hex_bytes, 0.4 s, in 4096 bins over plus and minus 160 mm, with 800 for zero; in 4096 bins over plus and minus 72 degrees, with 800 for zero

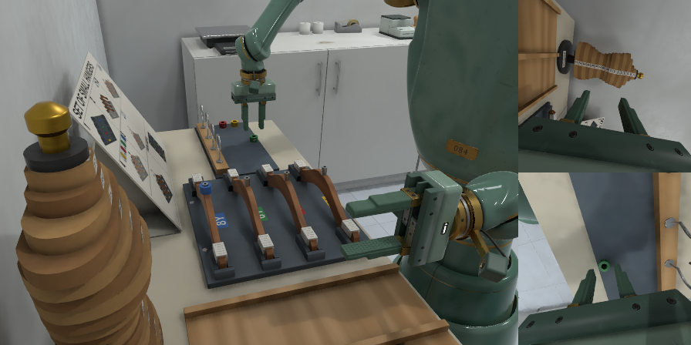R -15 432 1047, 0 100 0, -96 0 -27, 33. L 116 298 392, -96 0 -27, 0 -100 0, 52. Base. Camera 487, 0 49 87, 100 0 0

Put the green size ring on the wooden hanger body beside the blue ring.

7FB7FA848800800800B2A80080080080080080086B800800800
